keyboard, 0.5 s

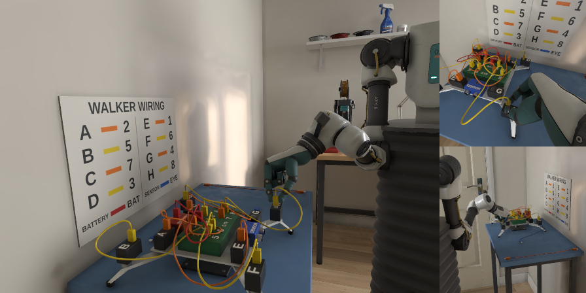R 125 222 585, -24 86 -46, -93 -6 36, 0, tips 16 36 124, 16 57 126, 7 45 63, -10 43 56, -22 42 51. Base. Camera 324, -1 16 99, 100 4 0

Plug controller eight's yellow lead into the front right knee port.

> d1 f4 s1 q2 l1 x1
